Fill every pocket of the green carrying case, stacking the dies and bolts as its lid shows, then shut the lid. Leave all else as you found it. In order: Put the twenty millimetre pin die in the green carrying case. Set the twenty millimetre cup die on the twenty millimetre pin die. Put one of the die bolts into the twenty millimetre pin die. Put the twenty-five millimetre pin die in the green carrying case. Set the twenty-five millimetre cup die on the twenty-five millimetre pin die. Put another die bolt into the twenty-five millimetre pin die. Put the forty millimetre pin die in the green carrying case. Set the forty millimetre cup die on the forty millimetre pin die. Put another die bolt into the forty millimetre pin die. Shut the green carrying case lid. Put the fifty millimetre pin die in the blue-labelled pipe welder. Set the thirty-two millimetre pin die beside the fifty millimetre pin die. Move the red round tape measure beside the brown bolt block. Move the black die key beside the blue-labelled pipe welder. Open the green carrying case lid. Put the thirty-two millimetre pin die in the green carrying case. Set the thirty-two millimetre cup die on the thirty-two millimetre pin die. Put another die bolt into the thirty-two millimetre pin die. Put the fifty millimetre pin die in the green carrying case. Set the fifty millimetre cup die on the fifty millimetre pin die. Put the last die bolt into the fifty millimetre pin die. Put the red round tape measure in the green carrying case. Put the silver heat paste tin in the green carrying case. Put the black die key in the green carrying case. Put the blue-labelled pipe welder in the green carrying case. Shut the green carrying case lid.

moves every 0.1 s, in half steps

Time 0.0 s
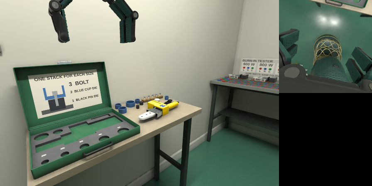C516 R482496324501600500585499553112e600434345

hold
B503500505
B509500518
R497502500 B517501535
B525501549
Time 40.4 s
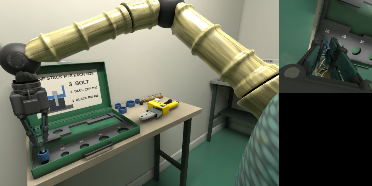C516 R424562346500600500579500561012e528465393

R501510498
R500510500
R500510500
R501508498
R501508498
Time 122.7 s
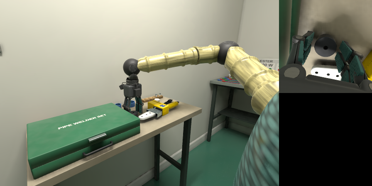C516 R491576427500600500579500561062e610504438

R495436497e499482493
R487426496501500498497e490476493
R457428488e458462491
R424436479500500500494e424452488
R398464473e400458487
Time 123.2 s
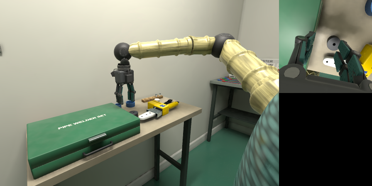C516 R479558424500600500579500561056e601496435

R385488471e384468486
R381500471e380476482
R379500470499500502495e380482477
R380500469e382488474
R380502469502500501497e383494470
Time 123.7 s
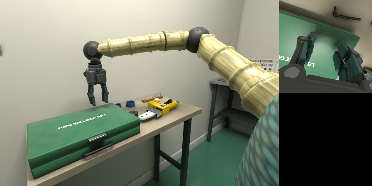C516 R447557416501600499579500561049e569489430

R380502469e383500466
R380502469501500503500e386504460
R381502471e388508457
R381504471501500503495e388514452
R383512470e389522449
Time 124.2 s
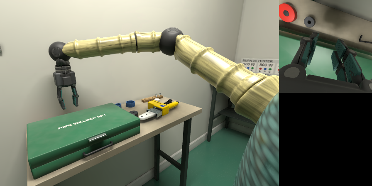C516 R414558408501600499579500561043e536491418

R393524473e400528449
R430544484e432530470
R468556493e470530494
R493538501
R499514502
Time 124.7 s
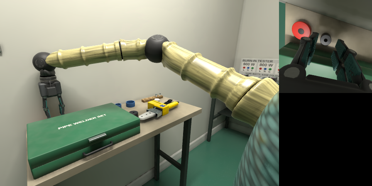C516 R401567405500600500579500561043e520498411

hold
hold
hold
hold
R500500500
R501500503
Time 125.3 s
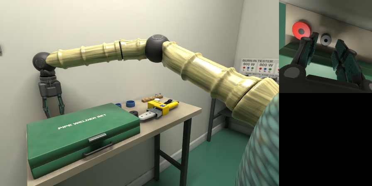C516 R401567405500600500579500561043e520498411

hold
hold
hold
R500524500
R498548499
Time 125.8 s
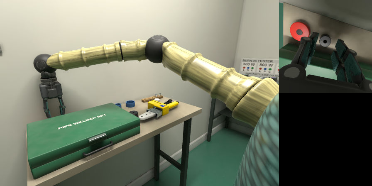C516 R401571405500600500579500561043e520498412

R497552501
R500538500e497520507
R503520499
R500506500
hold
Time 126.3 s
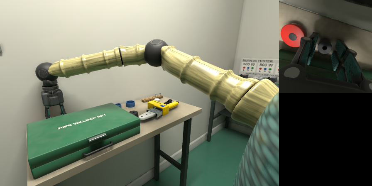C516 R401578405500600500579500561043e520502413

R499498497500500500460
R500500500500500500460
R500500500500500500463
hold
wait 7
R499500497
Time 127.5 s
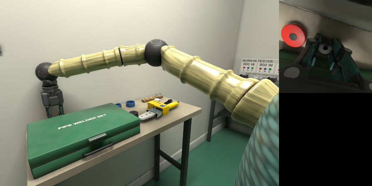C516 R401578405500600500579500561027e519502413

hold
hold
hold
R502470501
R509440504
R531414513e536462508
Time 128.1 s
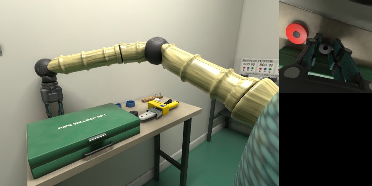C516 R401572406500600500579500561027e521499412

R557412525e560460522
R583432540e585464536
R602460547e600474546
R611482551e607486549
R612494554e609494546
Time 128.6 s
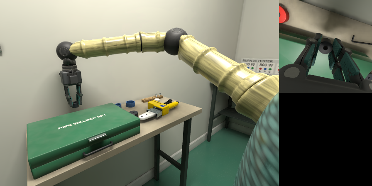C516 R424557416499600500579500561027e544490422

R613500552e609500541
R613500552e611504538
R614498553e610506533
R614500553e610512529
R614502553e610516524
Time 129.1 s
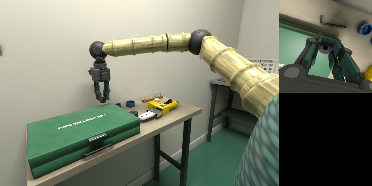C516 R455557430499600500579501561027e575492432

R611510551e607524523
R602534547e597534520
R586560542e583542518
R554572526501500498500e548538515
R522568510e517528511
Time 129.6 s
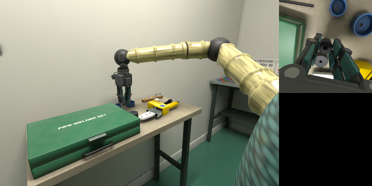C516 R479568442499600500579501561027e599501438

R504556500e501520507
R500540500
R500522500
R501512498
R499506497
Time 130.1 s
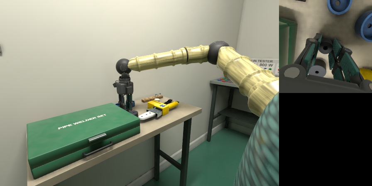C516 R480578442500600500579500561027e599504439

hold
hold
R500502500500500500516
hold
hold
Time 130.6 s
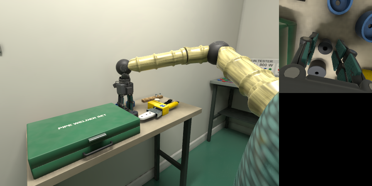C516 R480578442500600500579500561044e599504439

R499498497
hold
hold
hold
R501480498
R501460498
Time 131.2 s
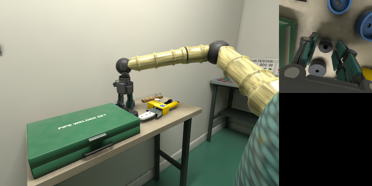C516 R480576442500600500579500561044e599504438

R498444490e503484495
R493436477500500500504e497480492
R473434454e477468489
R451440432500500500504e450460485
R423460425e424460483
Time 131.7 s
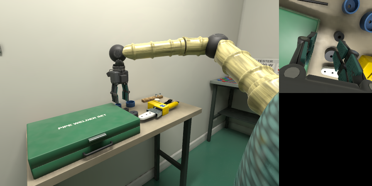C516 R474561433500600500579500561050e594496436

R407482431500500500503e405468481
R399496438e395476478
R397498441e394482475
R395498445e393486473
R394500449500500500505e392492470
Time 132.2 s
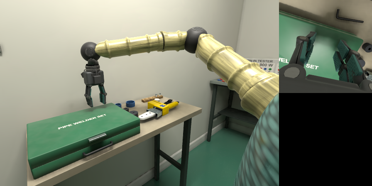C516 R445558414501600500579499561056e566489429

R392502452e392498466
R390500451e395500460
R391500454e395504456
R390500456501500503505e396508452
R390502456e396514448
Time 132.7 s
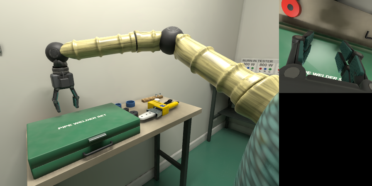C516 R414558402501600500579499561063e536490417

R390502456e397518441
R394514458e400526441
R403528462501500503503e407532444
R431544473e436534462
R463550484
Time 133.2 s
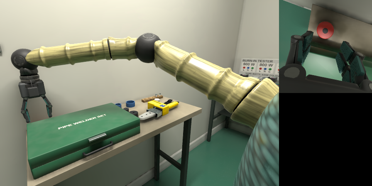C516 R390565391501600500579499561066e510497402

R488532497
hold
R499500502
R500500500500500500500
R500506500
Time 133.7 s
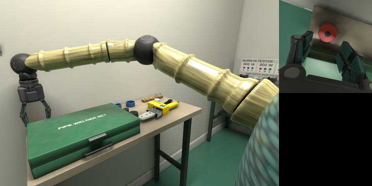C516 R389568391500600500579500561066e509499402

R499524502
R497544501
R496548500e497524507
R498536499e497520507
R501518498e498510504
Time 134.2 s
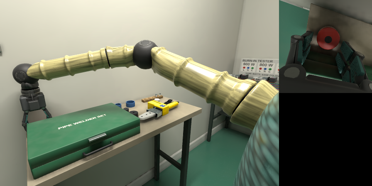C516 R389578391500600500579500561066e508504403

hold
hold
R500498500500500500460
R500500500500500500460
R500500500500500500460
R501500498500500500460
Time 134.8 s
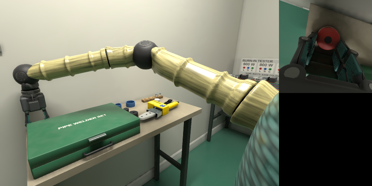C516 R389578391500600500579500561047e508504403

R500500500500500500490
R500500500500500500490
R500500500500500500490
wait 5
R501472498
R504440500
R514410507e522462500
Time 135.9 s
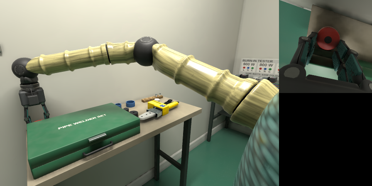C516 R390570392500600500579500561047e508500402

R532404517e535458510
R560432538e559462533
R586466552e583472553
R599488561e597480562
R601496562e597488560
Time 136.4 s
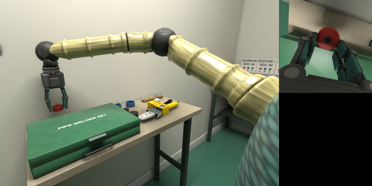C516 R410557404499600500579500561047e527491413

R602500560e597492556
R604502561e600496551
R603502563e600500546
R601500562e600502542
R602500560e600504537
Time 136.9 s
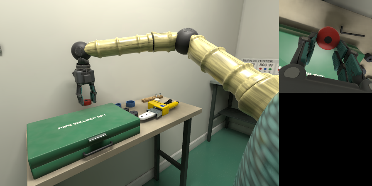C516 R438557421499600500579501561047e555490426

R604500561e602508534
R603500563e601512529
R601500562e599516526
R602500560e599518521
R602500560e596520517
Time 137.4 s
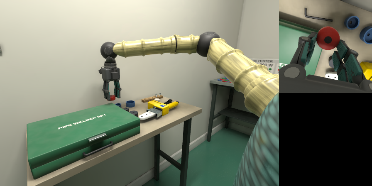C516 R466557438499600500579501561047e584494434

R602500560e598524514
R602500560e597528511
R601500562e594530508
R601500562e591534504
R602500560501500498500e589534499
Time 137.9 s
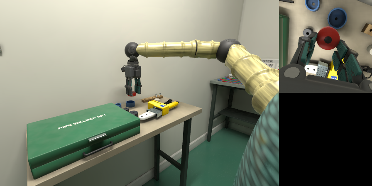C516 R494557454499600500579501561047e611502437

R598506559e583538498
R581536548
R559568535
R531576519
R510566507
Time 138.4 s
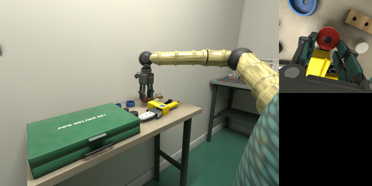C516 R510571464500600499579500561047e627512437

R500548500
R499534497
R501522498
R500512500
R498504499
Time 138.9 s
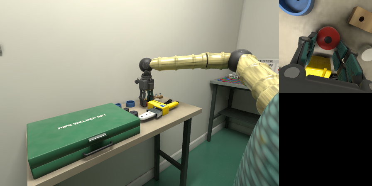C516 R510578464500600500579500561047e627515437

hold
hold
R501502498500500500515
Re502506501
hold
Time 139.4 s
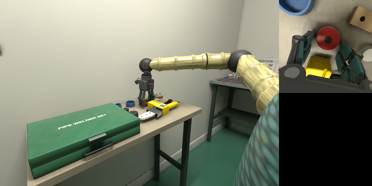C516 R510579464500600500579500561062e627515437

hold
R498496499
hold
hold
hold
R501484498
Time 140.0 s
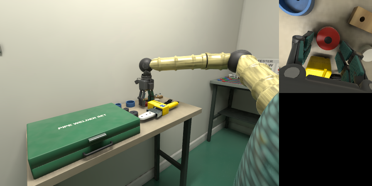C516 R510579464500600500579500561062e627515438

R499466497500502500497
R489448495500510500500
R478440491500520500490e479476499
R451438481500538500500e455464501
R425442471500554500491e431450500
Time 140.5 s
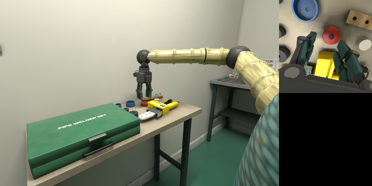C516 R505565462500600500588501547051e623509437

R405454463501562498500e412444498
R397470459500566500491e404448496
R397482459500566500500e404452491
R397490461499566502492e403458489
R395498460499566502500e402464486
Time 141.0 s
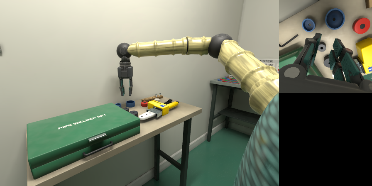C516 R478558452501600500599499487026e596495435

R397504461500566500491e401470483
R401516461502566501500e402478482
R406530464501562503497e409486481
R433542474499548502500e435498488
R462546486499530502500e461508497
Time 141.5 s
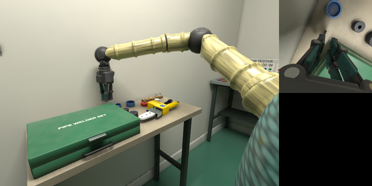C516 R453563443501600500576499436014e571490431

R487532496501514503500
hold
hold
R500498500500500500500
R500500500
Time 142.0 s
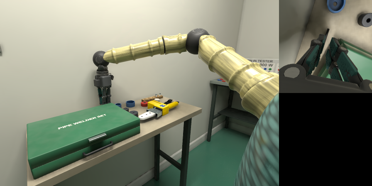C516 R451567442500600500572500431014e569491431

R500504500
R500520500
R500538500
R498548499e496522509
R498544499
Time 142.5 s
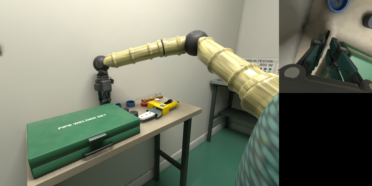C516 R451575442500600500572500431014e568493432

R500532500
R501518498
R499514497
R498512499
R500508500
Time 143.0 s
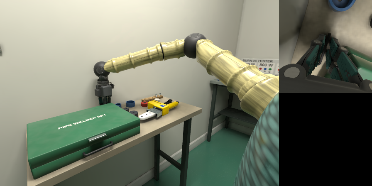C516 R451581442500600500572500431014e567495432

hold
R500500500500500500486
hold
hold
hold
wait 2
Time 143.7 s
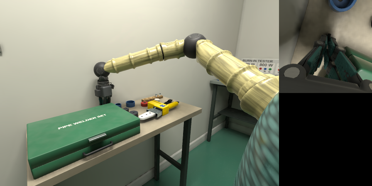C516 R451581442500600500572500431005e567495432

R501486498
R501474498
R499468497
R499468497e505494498
R502454501500492500500e510492498
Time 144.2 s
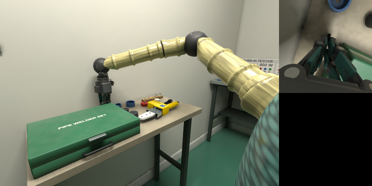C516 R451576442500600500572500431005e568493432

R508434502500482500500e515484496
R523418502500466500500e532480498
R544416506500452500500e550484502
R567446512501440498500e571500510
R583480516501434498500e581516517
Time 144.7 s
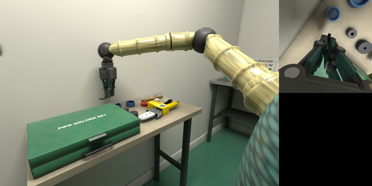C516 R460557444500600500592500461005e580490432

R589498518499430497500e589526518
R591500518499430497500e588530516
R590500517501430498500e587532513
R587504518501430498500e586534510
R583522518501432498500e580542510
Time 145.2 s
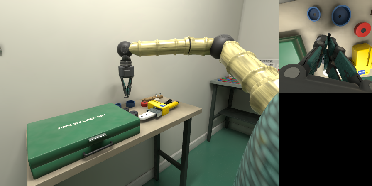C516 R484556449500600501596500527005e604498436

R571544514499438497500e571548510
R547566509499454497500
R521578503501468498500
R504568500500484500500
R501548498
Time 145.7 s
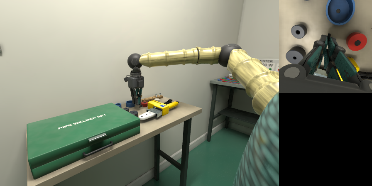C516 R495573451500600500579500561005e614508438

R501538498500500500500e502518505
R498534499
R498526499
R501514498
R501504498
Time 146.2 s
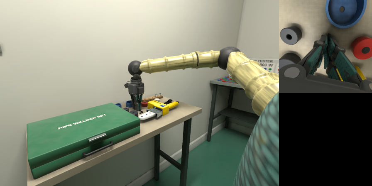C516 R495581451500600500579500561005e614511439

hold
hold
R498500499502500501510
R498500499502500501508
hold
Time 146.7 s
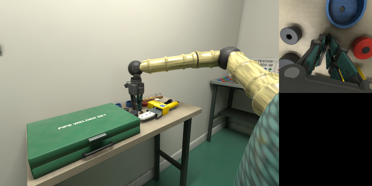C516 R495581451500600500579499561014e614511439

hold
hold
hold
R501490498
R499476497500498500500
R496452489504492497500
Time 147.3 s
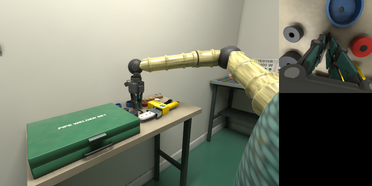C516 R495578451501600500578499563014e614510439

R493436477505486494504e487472494
R487428449510474489500e473462491
R481430424516464485508e461450488
R475440406519458485500e450444485
R473454396521454484503e444442482
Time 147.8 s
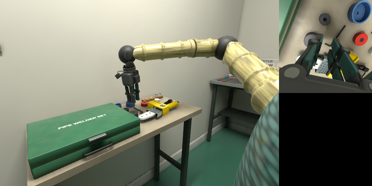C516 R491560433509598515555482582024e606499436

R473470391522454486500e441444480
R471476390523454489503e440446478
R472482389525452490500e437446474
R470486388526452492504e432446470
R470490388525454494500e431448469
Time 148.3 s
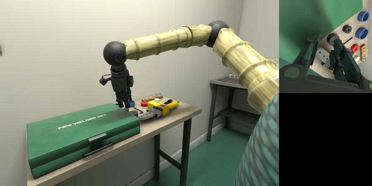C516 R483555402505590543512457589032e589483429

R470492388526454497503e430452466
R468496387524452501500e430452462
R468496387525452503503e430454457
R468500387524452505500e427456454
R468506387523452507504e425462453
